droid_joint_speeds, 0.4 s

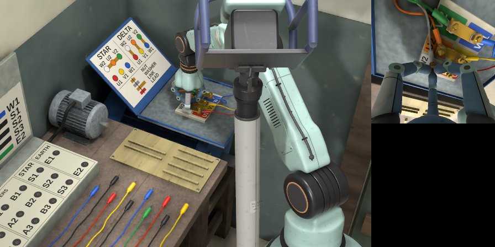R joints -9 35 78 -2 55 155, 561 90 30, 1 1 -100, -82 -57 -1, 8, tips 0 -13 132, 10 5 132, -11 5 132. Torso joints 166. Base. Camera -847 685 1344, 68 -28 -67, -37 -93 2

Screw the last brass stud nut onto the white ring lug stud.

[0.00, 0.00, -0.01, -0.01, 0.00, 0.49, 1.00, 0.000, 0.000, 0.000, 0.000, 0.000, 0.000, 0.000, 0.000, 0.000, 0.000, 0.000, 0.000, 0.000]
